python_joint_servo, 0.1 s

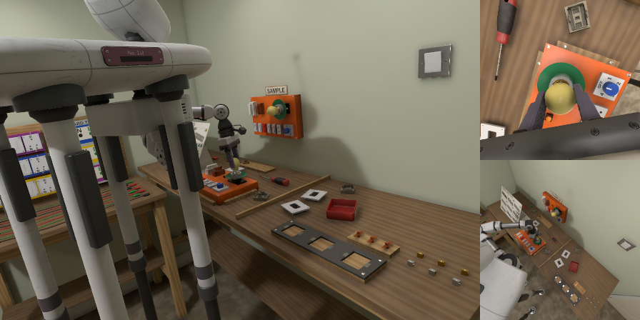R joints -78 108 84 133 69 75 -153, 582 24 128, 2 -14 -99, -99 -16 0, 43. Torso joints 644. Base. Camera -395 -673 465, 80 54 -26, 53 -84 -13
arm.servo_j([-1.366, 1.878, 1.466, 2.327, 1.210, 1.313, -2.673])
arm.gripper.move(0.043)
torso.move(0.644)
base.move(0.000, 0.000, 0.000)

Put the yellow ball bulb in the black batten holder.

arm.servo_j([-1.317, 1.797, 1.452, 2.281, 1.205, 1.437, -2.150])
arm.gripper.move(0.039)
